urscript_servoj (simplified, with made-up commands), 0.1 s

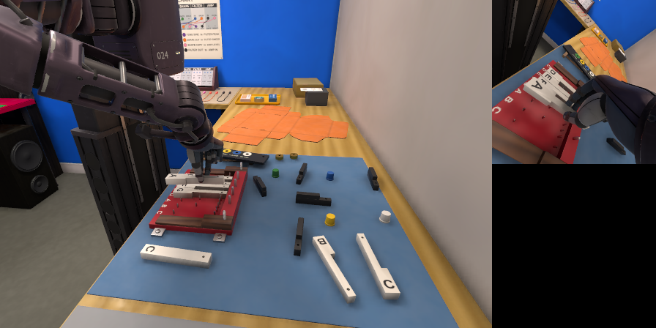R joints 85 69 -120 124 106 -43 -69, 297 -169 92, 0 -1 -100, -26 96 0, 7, tips 13 28 104, 20 47 106, 5 48 105, -9 36 47, -18 35 43. Torso joints 714. Base. Camera 588 -589 374, -36 81 -46, 92 39 -2
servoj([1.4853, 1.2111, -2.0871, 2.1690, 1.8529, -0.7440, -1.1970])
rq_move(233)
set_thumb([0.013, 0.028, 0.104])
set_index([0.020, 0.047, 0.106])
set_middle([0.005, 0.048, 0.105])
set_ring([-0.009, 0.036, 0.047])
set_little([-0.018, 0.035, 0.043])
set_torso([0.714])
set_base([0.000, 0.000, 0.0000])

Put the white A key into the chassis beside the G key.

servoj([1.4211, 1.1882, -2.0946, 2.1302, 1.8442, -0.6910, -1.2401])
rq_move(255)
set_thumb([0.016, 0.043, 0.099])
set_index([0.018, 0.039, 0.103])
set_middle([0.005, 0.041, 0.102])
set_ring([-0.009, 0.035, 0.047])
set_base([0.000, 0.000, 0.0002])
